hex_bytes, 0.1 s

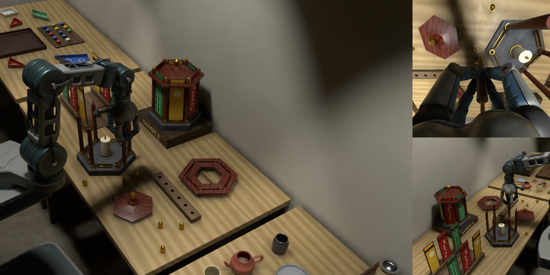R -225 1067 1391, 1 100 0, 16 0 99, 11, tips 0 -14 156, 15 0 157, 0 16 156, -15 0 156. Base. Camera 1269, 5 60 80, 100 -8 0

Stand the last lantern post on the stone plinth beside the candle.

87783E7FB800800800FFF800800800800800800800800800800800800800800800
